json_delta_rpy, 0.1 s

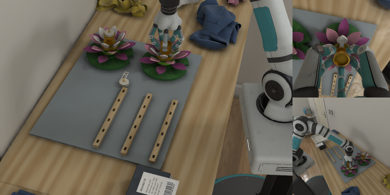R 416 -400 125, 0 0 -100, -49 87 0, 54, tips 0 -35 147, 33 -11 147, 20 28 147, -20 28 146, -33 -11 147. Base. Camera 479 1027 1246, 0 -71 -71, -100 -3 3

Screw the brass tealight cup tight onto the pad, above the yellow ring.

{"arm": {"grip": 0.33, "thumb": {"thumb_x": 0.0, "thumb_y": 2.0, "thumb_z": 0.0}, "index": {"index_x": -2.0, "index_y": 0.4, "index_z": 0.0}, "middle": {"middle_x": -0.7, "middle_y": -1.3, "middle_z": 0.0}, "ring": {"ring_x": 0.3, "ring_y": -0.9, "ring_z": 0.0}, "little": {"little_x": 1.7, "little_y": 0.6, "little_z": 0.5}}}
